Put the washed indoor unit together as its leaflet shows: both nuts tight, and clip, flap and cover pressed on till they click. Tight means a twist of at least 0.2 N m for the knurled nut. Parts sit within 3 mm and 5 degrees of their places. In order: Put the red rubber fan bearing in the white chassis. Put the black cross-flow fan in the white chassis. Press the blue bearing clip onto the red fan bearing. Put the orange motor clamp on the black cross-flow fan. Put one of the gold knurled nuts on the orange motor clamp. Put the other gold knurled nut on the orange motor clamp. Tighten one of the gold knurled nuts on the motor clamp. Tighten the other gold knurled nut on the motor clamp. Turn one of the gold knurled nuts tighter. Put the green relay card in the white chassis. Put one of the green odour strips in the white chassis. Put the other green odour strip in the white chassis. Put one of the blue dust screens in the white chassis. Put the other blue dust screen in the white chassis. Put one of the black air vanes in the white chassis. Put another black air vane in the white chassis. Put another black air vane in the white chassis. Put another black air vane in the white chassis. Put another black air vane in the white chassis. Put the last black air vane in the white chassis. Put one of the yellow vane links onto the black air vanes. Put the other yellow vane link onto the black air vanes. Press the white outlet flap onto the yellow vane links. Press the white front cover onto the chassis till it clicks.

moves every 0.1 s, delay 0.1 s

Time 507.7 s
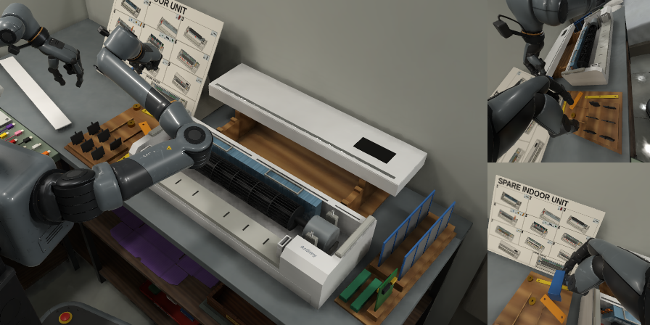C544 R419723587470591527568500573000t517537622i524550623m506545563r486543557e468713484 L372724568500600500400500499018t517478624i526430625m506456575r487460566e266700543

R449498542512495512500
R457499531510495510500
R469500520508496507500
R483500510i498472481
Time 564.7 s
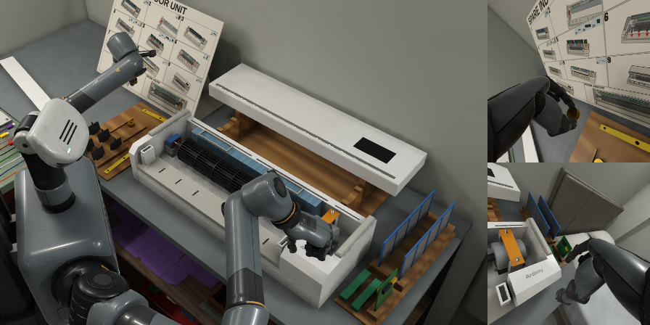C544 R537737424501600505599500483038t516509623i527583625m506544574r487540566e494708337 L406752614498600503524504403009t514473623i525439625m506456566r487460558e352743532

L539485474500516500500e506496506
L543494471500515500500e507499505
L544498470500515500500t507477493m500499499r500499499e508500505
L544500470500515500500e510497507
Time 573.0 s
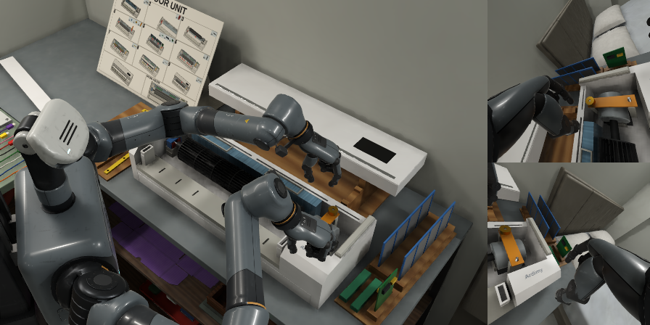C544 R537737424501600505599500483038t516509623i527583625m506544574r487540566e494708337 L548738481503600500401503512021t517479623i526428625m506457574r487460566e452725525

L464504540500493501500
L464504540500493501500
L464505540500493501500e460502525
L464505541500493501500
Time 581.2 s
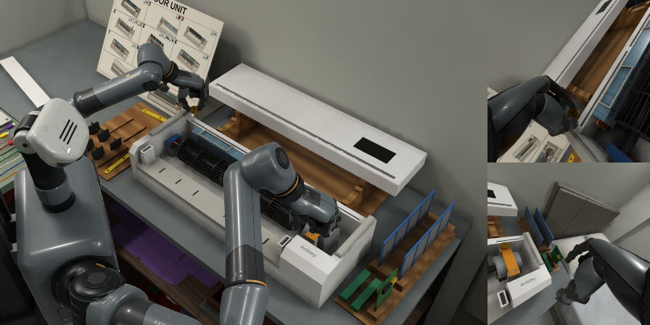C544 R537717424501600505599500483038t516509623i527583625m506544574r487540566e494697340 L465746564502600503408503461009t516473623i525440625m506455564r486457556e360739539

L546500471500508499500
L544499469500508499500
L542499466500507499500
L541499465499507498500
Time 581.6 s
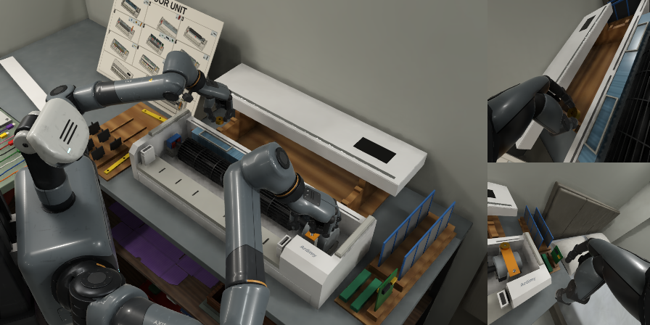C544 R537717424501600505599500483038t516509623i527583625m506544574r487540566e494697340 L484746551502600503404503472010t516473623i525440625m506455564r486457556e372728547

L539500463499508498500
L538500461500508499500
L536499459500507499500
L535499457499507499500
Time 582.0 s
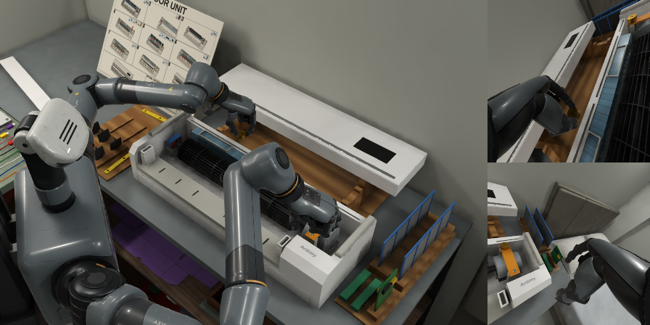C544 R537717424501600505599500483038t516509623i527583625m506544574r487540566e495697340 L501746534502600502402503482010t516473623i525440625m506455564r486457556e388722551

L533500455499508499500
L530500453500508499500
L527500453500508499500
L526499452500507499500
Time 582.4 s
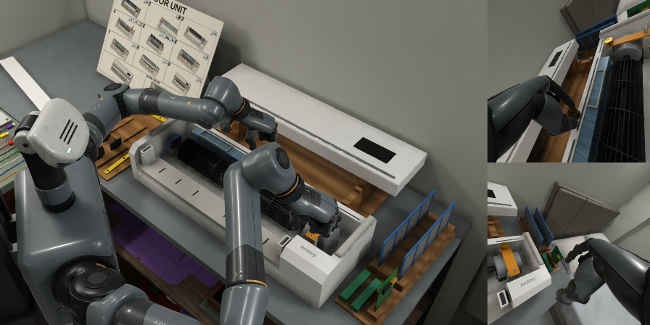C544 R537717424501600505599500483038t516509623i527583625m506544574r487540566e495697340 L515747514503600502400503494010t516473623i525440625m506455564r486457556e409728549

L524499451500507499500
L522500450500507499500
L522500450500507499500
L522500451500507500500
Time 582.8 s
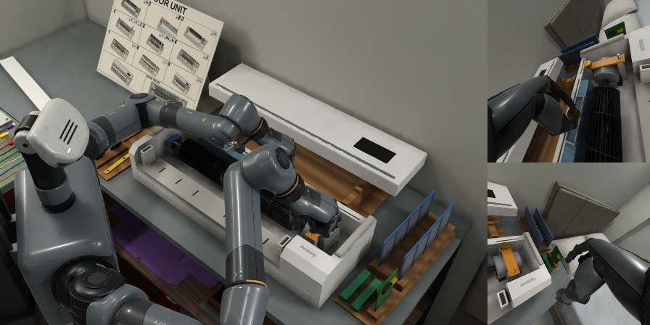C544 R537717424501600505599500483038t516509623i527583625m506544574r487540566e495697340 L525747492504600501400504504010t516473623i525440625m506455564r486457556e427732542

L522500450499507500500
L521500451499507499500
L521500451500507499500
L522500451500507499500
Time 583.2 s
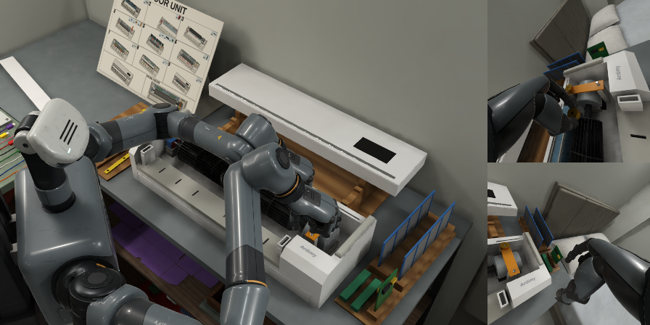C544 R538717424501600505599500483038t516509623i527583625m506544574r487540566e495697340 L535747470504600501401503515010t516473623i525440625m506455564r486457556e443732531

L520501455500506499500
L515504464500505500500e519495478
L510505477499504500500
L504503491499502499500
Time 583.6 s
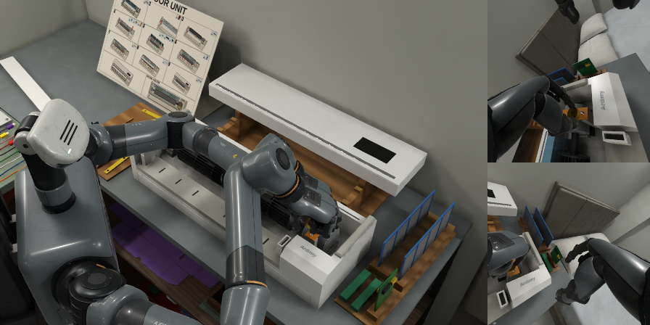C544 R538717423501600505599500483038t516509623i527583625m506544574r487540566e494697340 L543748452503600501403503524010t516473623i525440625m506455564r486457556e455730519

L500502499
hold
L500500501
hold
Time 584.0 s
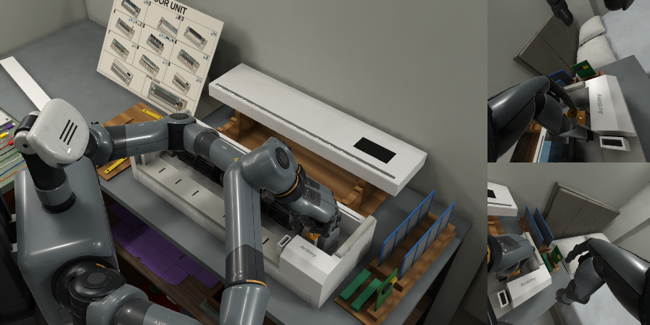C544 R537717424501600505599500483038t516509623i527583625m506544574r487540566e494697340 L543749451504600500403504525010t516473623i525440625m506455564r486457556e456730517

hold
hold
L500501500499500499500
L500502500
L499503500499500499500
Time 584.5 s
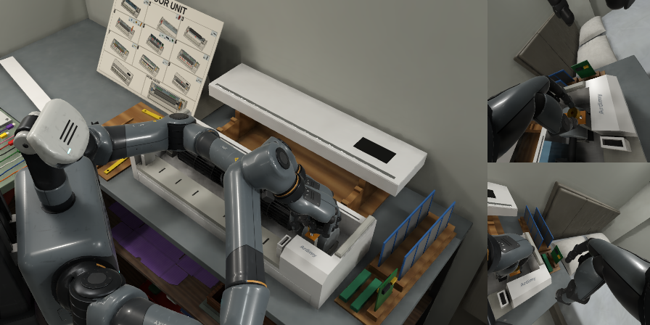C544 R537717424501600505599500483038t516509623i527583625m506544574r487540566e494697340 L543749451505600500403505524010t516473623i525440625m506455564r486457556e456731518

L499504500t507475492
L500504500
L500505500
L500507500
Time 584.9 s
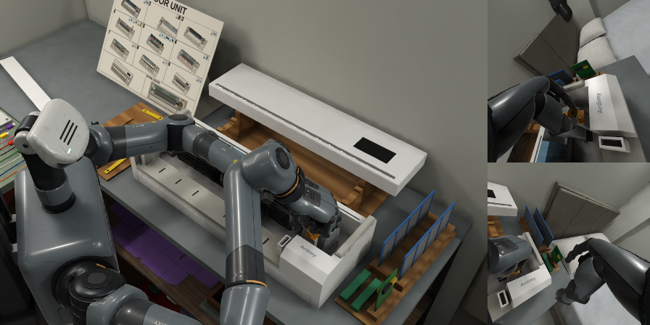C544 R537717424501600505599500483038t516509623i527583625m506544574r487540566e495697340 L543751451506600499403506524010t517474624i525440625m506455564r486457556e455732518

L500509500
hold
L500501500
hold
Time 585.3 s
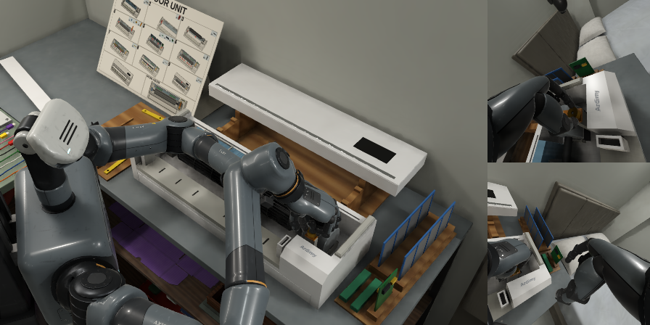C544 R537717424501600505599500483038t516509623i527583625m506544574r487540566e495697340 L543753451506600499403506524010t517474624i525440625m506455564r486457556e454733518

L500501500
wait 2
Lt503487497i499513495
Lt500501500i500501500
Li500499500
Lt500501500i500499500
Lt500501500i500498500
Lt500502500i500498500
Lt500508499i501489499m500501504r500502504
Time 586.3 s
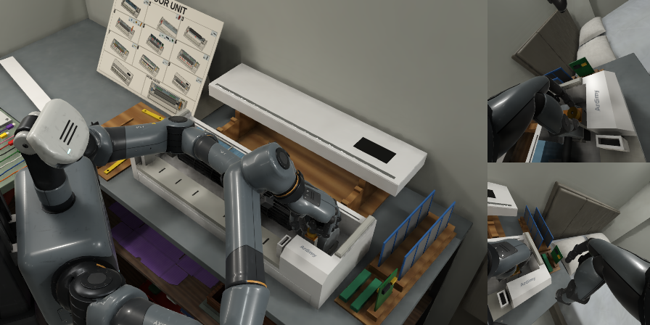C544 R537717424501600505599500483038t516509623i527583625m506544574r487540566e494697340 L543754451505600499403506524014t517476624i525437625m506455564r486457556e454734518

L500500500t501507500i501491500m500500506r500503506
Lt500503500m500500506r500502507
Lt500498500m500500506r500501506
Lm500500505r500500504
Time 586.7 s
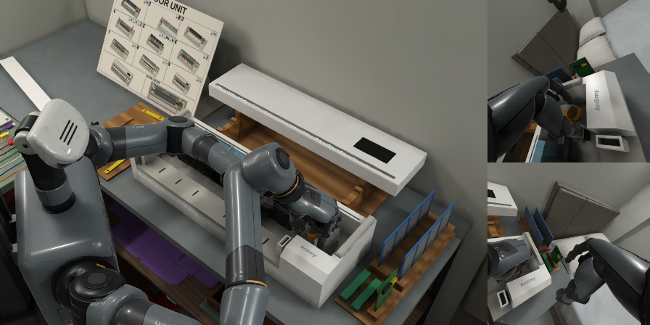C544 R537717424501600505599500483038t516509623i527583625m506544574r487540566e494697340 L543754451506600499403506524025t517483624i526428625m506456569r487460562e454734518

Lm500500504r500500503
Lt500499500
hold
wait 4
L500494500
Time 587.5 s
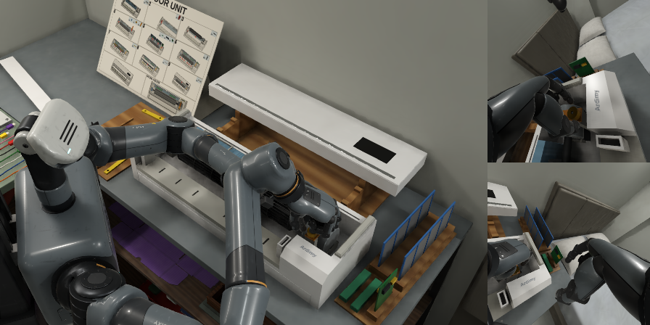C544 R537717424501600505599500483038t516509623i527583625m506544574r487540566e494697340 L543754451506600499403506524022t517480623i526427625m506456575r487460566e454734518

L500485500
L500477500
L499475500
L499481500
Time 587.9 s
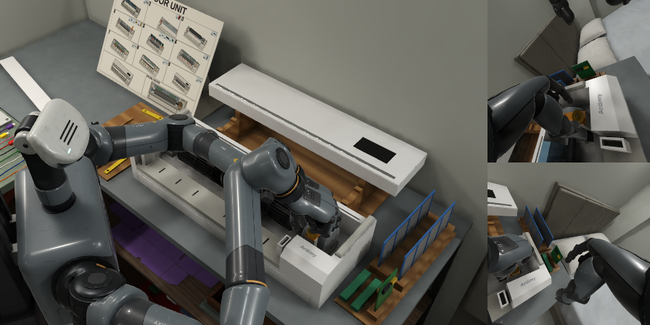C544 R537717424501600505599500483038t516509623i527583625m506544574r487540566e494697340 L543748451506600499403506524022t517480623i526427625m506456575r487460567e455731518

L500489500
hold
L500499500
hold
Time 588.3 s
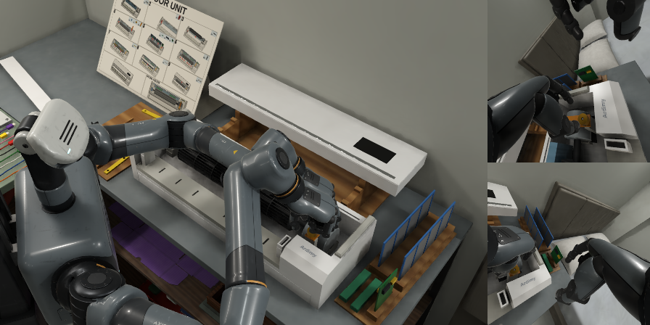C544 R537717424501600505599500483038t516509623i527583625m506544574r487540566e494697340 L543743451505600499403506524022t517480623i526427625m506456575r487460567e456728517

hold
Lt504498501i500496500m500500501
Lt528484498i502478499m500501515r500501507
Lt548464486i505452489m500471545r500491533
Lt548445469i506442477m500419543r497450552
